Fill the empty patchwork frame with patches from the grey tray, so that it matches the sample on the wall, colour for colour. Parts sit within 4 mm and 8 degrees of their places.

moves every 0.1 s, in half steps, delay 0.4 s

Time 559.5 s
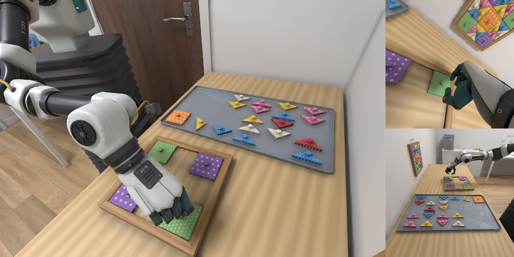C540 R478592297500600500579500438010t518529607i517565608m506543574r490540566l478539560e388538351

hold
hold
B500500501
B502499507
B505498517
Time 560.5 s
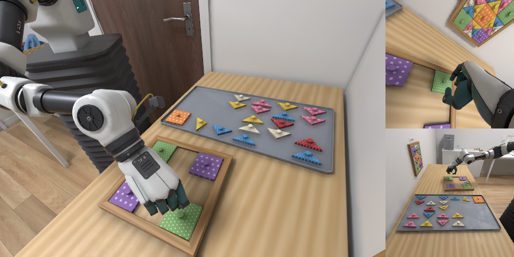C540 R480591302500600500574500433010t518529607i517565608m506543574r490540566l478539560e385536348

B521492577
B522491581
B522491581
B522491580
B522491577
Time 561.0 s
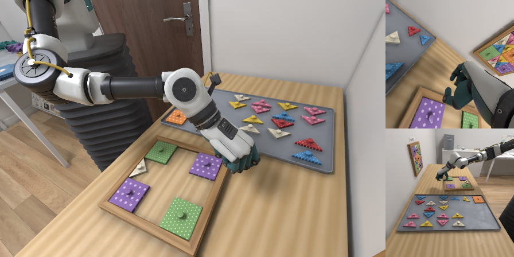C540 R521591325500600500587500451010t518529607i517565608m506543574r490540566l478539560e415536350

B520491573
B518492566
B515494556
B513495545
B509496534
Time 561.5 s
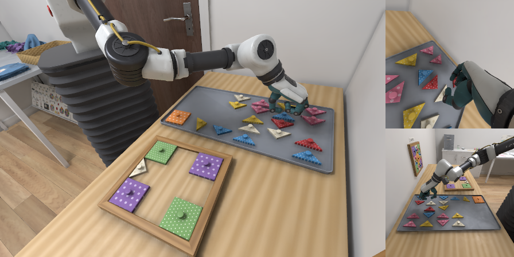C540 R566591369500600499597500477010t518529607i517565608m506543574r490540566l478539560e457536363

B506497522
hold
hold
hold
hold
